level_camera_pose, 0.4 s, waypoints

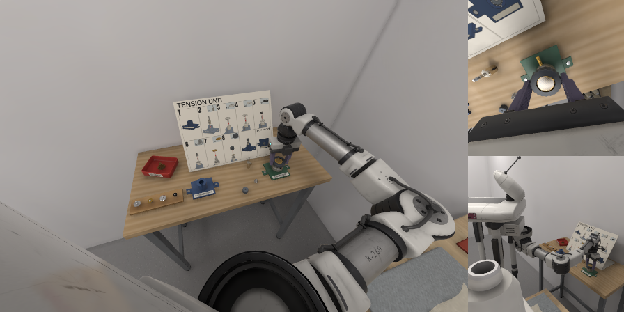R 193 491 456, 0 100 0, 99 0 12, 57. Base. Head 21 45. Camera 553, 0 71 70, 100 0 0
R548623364500600500599500512057 B500500500 E500500

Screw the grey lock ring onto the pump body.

R548625364500600501599500511047 E499499
